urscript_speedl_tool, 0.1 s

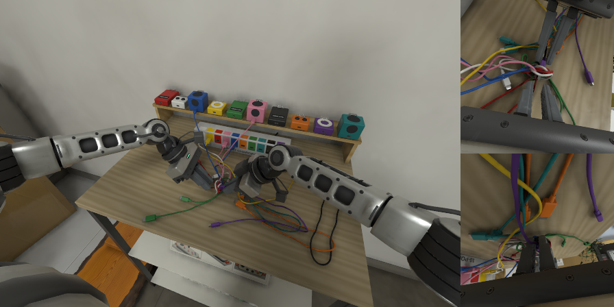R -5 470 370, -62 76 20, -31 0 -95, 8. L -68 468 387, 59 79 -13, -22 0 -98, 15. Base. Head 25 42. Camera 504, 0 67 74, 100 0 0

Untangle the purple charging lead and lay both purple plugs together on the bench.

speedl(in_tool([0.012, 0.010, -0.039, 0.14, 0.26, 0.15]), a=5) # right
rq_move(255) # right
speedl(in_tool([-0.014, 0.001, 0.002, 0.00, 0.00, 0.00]), a=5) # left
rq_move(220) # left
set_base([0.000, 0.000, 0.00])
set_head([0.00, 0.00])
